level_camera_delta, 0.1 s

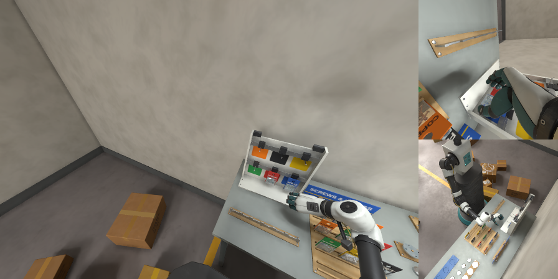R 428 652 351, 29 75 60, -96 18 23, 59, tips 15 10 124, 21 84 126, 4 83 125, -13 84 121, -28 87 109. Base. Camera 751, 0 60 80, 100 0 0

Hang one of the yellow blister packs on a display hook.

R516488445499500500501t500500500i500500500m500500500r500499500l500500500 B500500500
